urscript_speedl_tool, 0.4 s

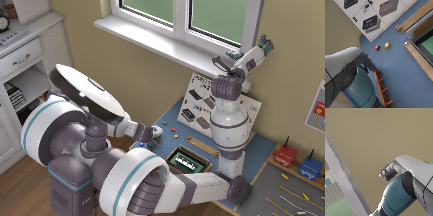R 314 814 1140, 4 26 97, 91 -40 7, 119, tips 21 -14 152, 30 130 154, 6 130 155. L -73 1528 1243, -17 98 10, -51 0 -86, 74, tips 22 5 153, 22 -125 154, 9 -54 93. Base. Camera 1549, -1 71 71, 100 1 0

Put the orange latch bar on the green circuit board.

speedl(in_tool([0.000, 0.000, 0.000, 0.00, 0.00, 0.00]), a=5) # right
rq_move(0) # right
set_thumb([0.000, 0.000, 0.000]) # right
set_index([0.000, 0.000, 0.000]) # right
set_middle([0.000, 0.000, 0.000]) # right
speedl(in_tool([-0.001, -0.001, -0.016, 0.00, 0.00, 0.00]), a=5) # left
rq_move(133) # left
set_thumb([0.004, -0.028, 0.004]) # left
set_index([0.000, 0.021, 0.004]) # left
set_middle([0.000, 0.000, -0.013]) # left
set_base([0.000, 0.000, 0.000])
